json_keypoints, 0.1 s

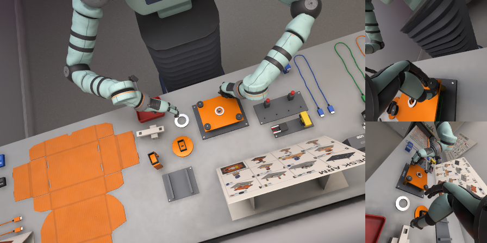R 421 -150 140, -1 0 -100, 43 90 0, 68, tips 13 0 104, 20 80 105, 6 81 105. L 399 99 66, 0 0 -100, 67 74 0, 17, tips 14 -19 103, 14 -53 105, 4 -46 103. Base. Camera 854 -46 1124, -36 -5 -93, 26 95 -15
{"right": {"points": [422.0, -150.2, 259.9, 402.1, -189.8, 140.1, 439.9, -110.8, 139.7], "thumb": [12.7, 0.4, 104.5], "index": [19.7, 80.5, 105.5], "middle": [5.6, 80.6, 105.0]}, "left": {"points": [399.5, 99.6, 185.6, 412.0, 113.1, 65.6, 386.9, 85.3, 65.7], "thumb": [14.1, -19.4, 103.4], "index": [14.1, -52.6, 105.0], "middle": [3.7, -46.4, 102.9]}, "base": [0.0, 0.0, 0.000]}

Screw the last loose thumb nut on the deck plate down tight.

{"right": {"points": [418.9, -124.3, 207.7, 402.1, -163.7, 87.5, 434.6, -83.4, 87.9], "thumb": [12.7, -0.7, 105.1], "index": [19.8, 78.6, 105.9], "middle": [5.6, 79.7, 105.0]}, "left": {"points": [399.1, 100.0, 185.8, 417.0, 119.7, 65.7, 381.1, 79.9, 65.8], "thumb": [14.1, -13.4, 104.5], "index": [16.1, -62.8, 105.0], "middle": [3.7, -58.8, 105.0]}, "base": [0.1, -0.1, 0.000]}
